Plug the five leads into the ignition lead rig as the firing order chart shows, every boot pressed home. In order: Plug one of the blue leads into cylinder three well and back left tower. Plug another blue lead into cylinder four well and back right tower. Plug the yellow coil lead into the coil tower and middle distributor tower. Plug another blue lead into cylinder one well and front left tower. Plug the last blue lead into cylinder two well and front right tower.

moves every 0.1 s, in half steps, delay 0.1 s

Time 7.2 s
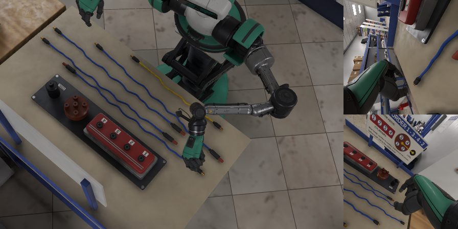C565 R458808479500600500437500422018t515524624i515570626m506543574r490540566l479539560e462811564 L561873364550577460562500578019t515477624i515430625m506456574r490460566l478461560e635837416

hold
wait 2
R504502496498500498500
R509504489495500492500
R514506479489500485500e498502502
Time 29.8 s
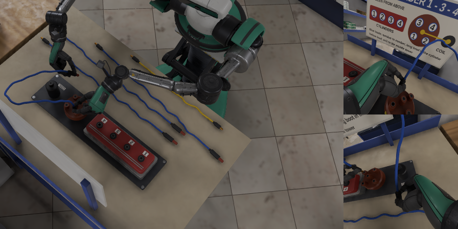C565 R431869458563566459423546457005t516534624i516561625m506545563r490543555l478542551e453845565 L443858411416554494500511599003t514465624i515440626m507455563r490457555l478458550e566837428

hold
hold
Rt499514496
hold
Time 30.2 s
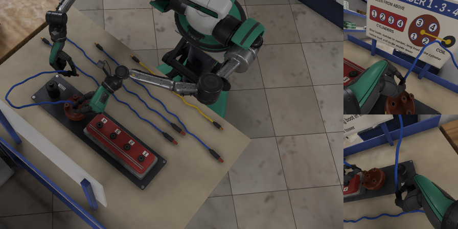C565 R431869458563566459423546457005t515534624i516561625m506545563r490543555l478542551e453845565 L443858411416554494500511599003t514465624i515440626m507455563r490457555l478458550e566837428

Lt503486496
hold
hold
hold
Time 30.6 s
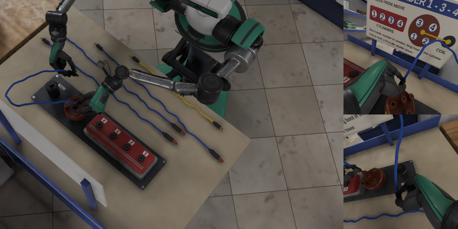C565 R431869458563566459423546457005t514533624i516561625m506545563r490543555l478542551e453845565 L443858411416554494500511599003t515465624i515440626m507455563r490457555l478458550e566837428

hold
hold
hold
hold
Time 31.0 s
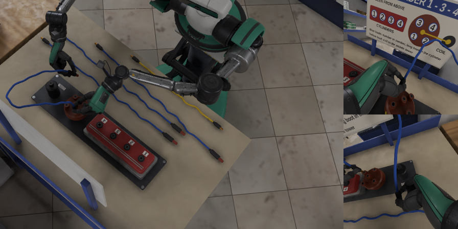C565 R431869458563566459423546457005t514533624i516561625m506545563r490543555l478542551e453845565 L443858411416554494500511599003t515465624i515440626m507455563r490457555l478458550e566837428

hold
hold
hold
hold
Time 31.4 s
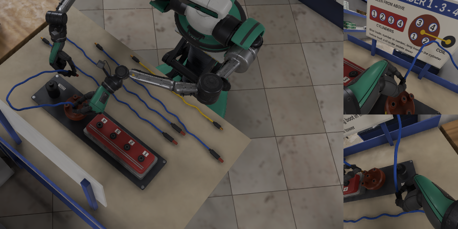C565 R431869458563566459423546457005t514533624i516561625m506545563r490543555l478542551e453845565 L443858411416554494500511599003t515465624i515440626m507455563r490457555l478458550e566837428

Rt502514495i502485495
hold
hold
hold
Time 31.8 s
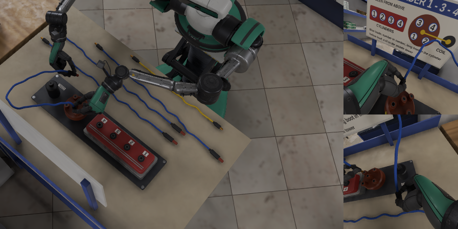C565 R431869458563566459423546457005t515534624i515561626m506545563r490543555l478542551e453845565 L443858411416554494500511599003t515465624i515440626m507455563r490457555l478458550e566837428

hold
Lt500486495i503515495
hold
hold
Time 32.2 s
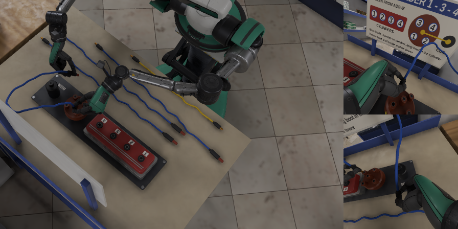C565 R431869458563566459423546457005t515534624i515561626m506545563r490543555l478542551e453845565 L443858411416554494500511599003t515465624i516440626m507455563r490457555l478458550e566837428

L500504500
L500510502e498498502
L500512502
L500508500
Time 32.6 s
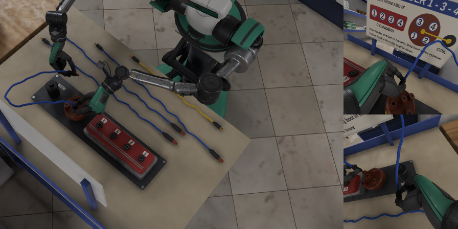C565 R431869458563566459423546457005t515534624i515561626m506545563r490543555l478542551e453845565 L443859412416554494500511599003t514465624i517440626m507455563r490457555l478458550e566837428

L500506500
L500506500t502485495i502517494
L500506500t502482493i502520492
Lt502479492i503523491
